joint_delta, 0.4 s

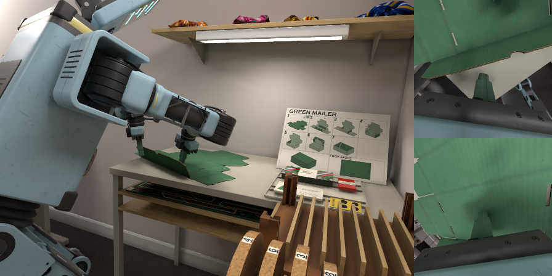R joints 96 17 -81 85 75 -71 70, 532 16 15, 4 34 -94, -8 -94 -34, 0. L joints 92 35 -78 130 62 -99 55, 382 107 55, 15 -3 -99, -56 -82 -6, 0. Torso joints 388. Base. Camera -254 -874 335, 72 68 -17, 69 -72 5

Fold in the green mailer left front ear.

R492496494489499504493500 L364708648460680729417500 T499 B500500500
